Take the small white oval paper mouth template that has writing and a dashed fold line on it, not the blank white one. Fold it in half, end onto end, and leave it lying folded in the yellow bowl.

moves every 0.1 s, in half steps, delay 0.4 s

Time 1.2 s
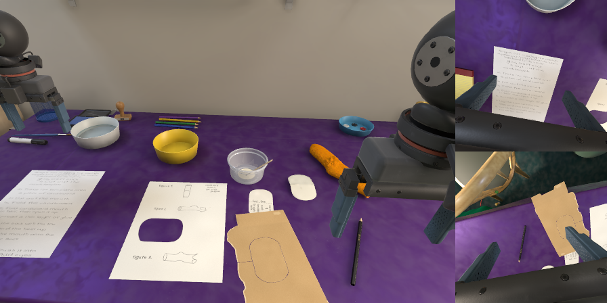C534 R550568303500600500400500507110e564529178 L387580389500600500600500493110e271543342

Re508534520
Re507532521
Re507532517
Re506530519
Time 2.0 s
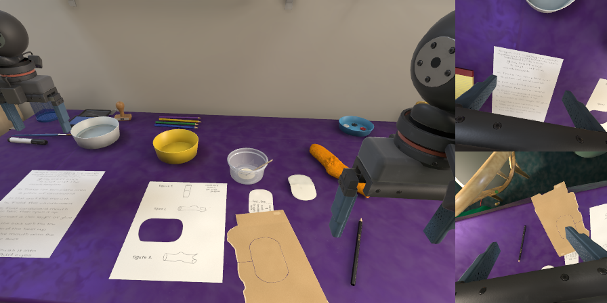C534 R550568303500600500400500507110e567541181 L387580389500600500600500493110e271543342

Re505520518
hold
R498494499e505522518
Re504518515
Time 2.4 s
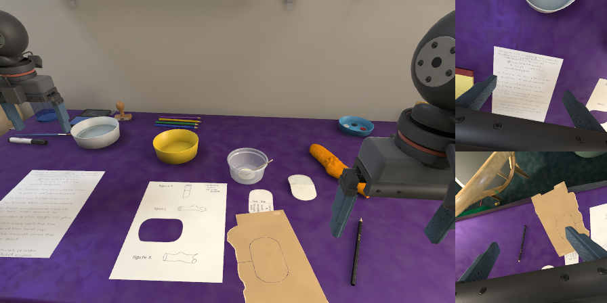C534 R550568303500600500400500507110e567545182 L387580389500600500600500493110e271543342

Re505520518
hold
Re504514515
hold
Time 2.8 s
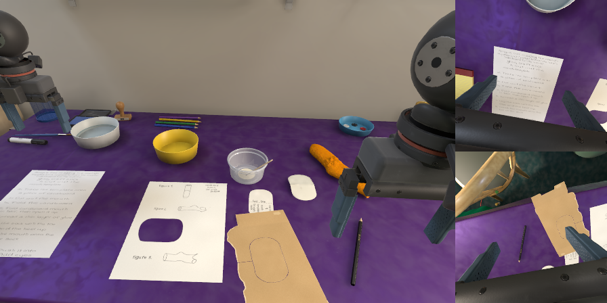C534 R550568303500600500400500507110e567549183 L387580389500600500600500493110e271543342

Re504516515
hold
Re502516514 Le511506505
hold
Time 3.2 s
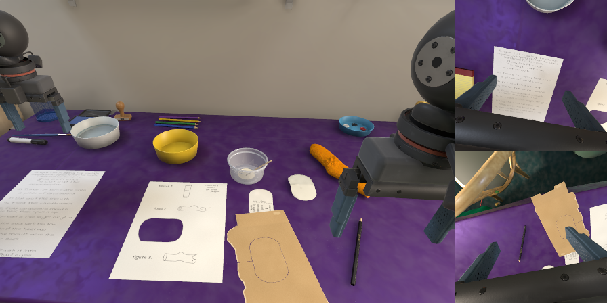C534 R550568303500600500400500507110e568551184 L387580389500600500600500493110e271543342

Re502516514 Le511506505
hold
Re500510513
hold
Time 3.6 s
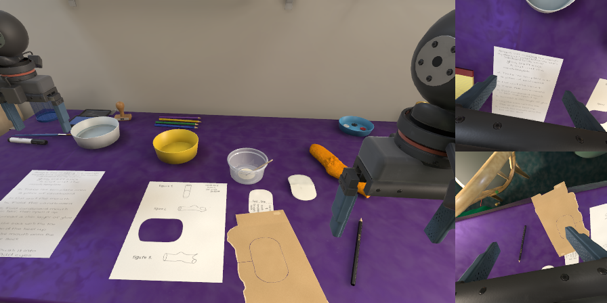C534 R550568303500600500400500507110e568554185 L387579389500600500600500493110e271543342

hold
hold
hold
R488500521500484500495
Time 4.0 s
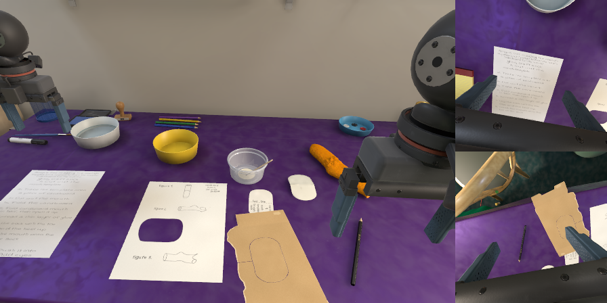C534 R550568303500600500400500507110e568557186 L387580389500600500600500493110e271544342

R477504542500468500491
R469506554500462500500
R471504550501462498495
R472504549501462498500
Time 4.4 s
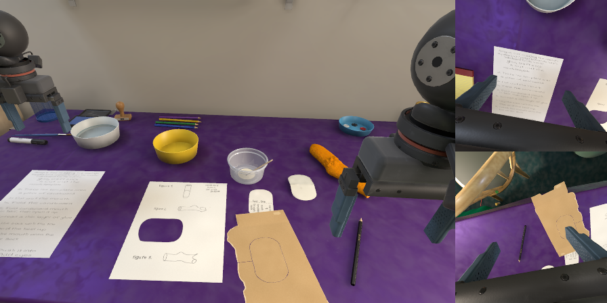C534 R550568304500600500400500504110e568556187 L387580389500600500600500493110e271544342

R471504550502460501496
R470504552502462501500
R472504553500462500495
R473504551500462500500
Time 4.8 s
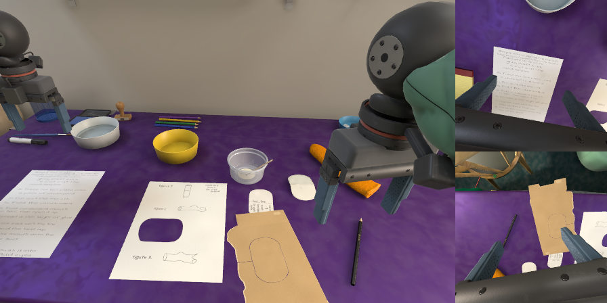C534 R544570315500600500403500476096e569553198 L387580389500600500600500493110e271544342

R473504551501462498496
R471504550501462498500e495484560
R471504550500462500495e494482559
R471504550502462501500
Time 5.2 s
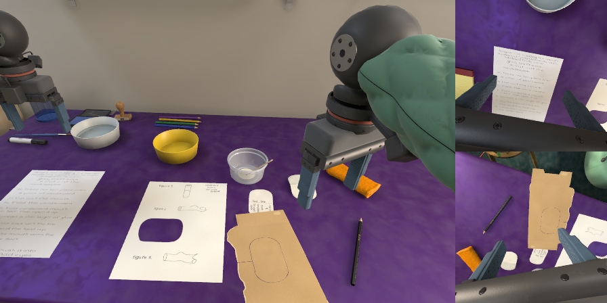C534 R538572328500600499415499447083e569551209 L387580389500600500600500493110e271544342

R473506551502462501496
R472504553500460500500
R473504551501462498495
R471506550501462498500
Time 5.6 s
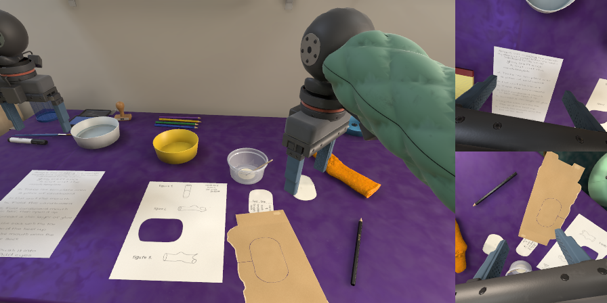C534 R533574338500600500431500428078e568548220 L387580389500600500600500493110e271544342

R472506549502462501496
R475510543502462501500
R476514540500462500495
R480520537500462500500
